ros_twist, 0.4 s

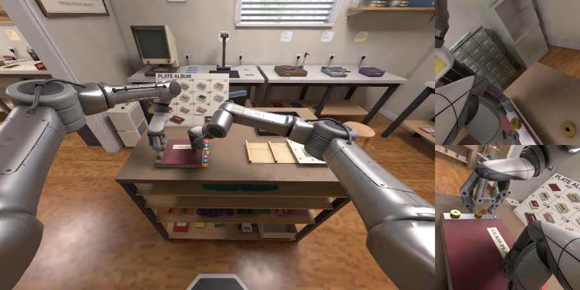R 637 110 43, 1 18 -98, 77 63 12, 0, tips 22 48 87, 18 54 135, 7 47 80, -11 44 72. L 640 263 68, 0 -2 -100, 99 -17 0, 34, tips 15 -26 134, 25 -76 136, 7 -76 136, -11 -43 71. Base. Head 0 42. Camera 139 0 517, 74 0 -67, 0 -100 0

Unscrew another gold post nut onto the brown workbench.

right_twist: {linear: {x: -0.001, y: -0.001, z: 0.001}, angular: {x: 0.00, y: 0.00, z: 0.00}}
right_gripper: {position: 0.000}
right_thumb: {thumb_x: 0.000, thumb_y: 0.000, thumb_z: 0.000}
right_index: {index_x: 0.000, index_y: 0.000, index_z: 0.000}
right_middle: {middle_x: 0.000, middle_y: 0.000, middle_z: 0.000}
right_ring: {ring_x: 0.000, ring_y: 0.000, ring_z: 0.000}
left_twist: {linear: {x: -0.005, y: -0.006, z: 0.003}, angular: {x: -0.01, y: 0.01, z: -0.43}}
left_gripper: {position: 0.034}
left_thumb: {thumb_x: 0.000, thumb_y: 0.000, thumb_z: 0.000}
left_index: {index_x: 0.000, index_y: 0.000, index_z: 0.000}
left_middle: {middle_x: 0.000, middle_y: 0.000, middle_z: 0.000}
left_ring: {ring_x: 0.000, ring_y: 0.000, ring_z: 0.000}
cmd_vel: {linear: {x: 0.000, y: 0.000}, angular: {z: 0.000}}
head: {pan: 0.00, tilt: 0.00}
